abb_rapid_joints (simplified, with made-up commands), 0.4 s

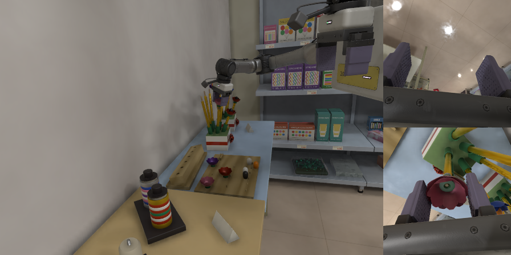R joints 67 61 -68 110 64 -96 11, 515 -365 270, 19 -19 -96, 53 -80 27, 51. L joints 112 73 -83 130 113 -106 61, 342 327 466, 0 0 -100, 0 -100 0, 94. Torso joints 404. Base. Camera 644 832 525, 2 -95 -30, -100 1 -9
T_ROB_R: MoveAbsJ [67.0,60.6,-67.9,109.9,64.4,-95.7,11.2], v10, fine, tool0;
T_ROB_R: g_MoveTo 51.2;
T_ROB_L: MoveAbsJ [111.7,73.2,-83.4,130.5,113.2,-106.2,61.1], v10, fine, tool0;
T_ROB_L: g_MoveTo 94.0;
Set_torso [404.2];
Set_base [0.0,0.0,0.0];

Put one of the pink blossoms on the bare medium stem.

T_ROB_R: MoveAbsJ [65.7,60.7,-68.3,108.9,63.5,-94.1,10.5], v40, fine, tool0;
T_ROB_R: g_MoveTo 47.7;
Set_base [-0.2,0.1,0.0];
